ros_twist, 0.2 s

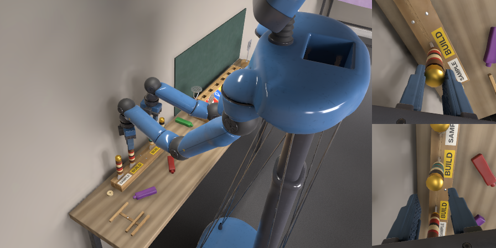R 571 -99 223, 10 2 -100, -99 -4 -10, 41. L 602 47 186, 0 0 -100, -64 77 0, 28. Base. Camera -54 1046 1296, 27 -72 -64, -93 -38 3

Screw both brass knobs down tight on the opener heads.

right_twist: {linear: {x: 0.009, y: 0.008, z: -0.016}, angular: {x: -0.01, y: 0.30, z: -0.68}}
right_gripper: {position: 0.041}
left_twist: {linear: {x: 0.000, y: 0.000, z: 0.000}, angular: {x: 0.00, y: 0.00, z: 0.00}}
left_gripper: {position: 0.000}
cmd_vel: {linear: {x: 0.000, y: 0.000}, angular: {z: 0.00}}
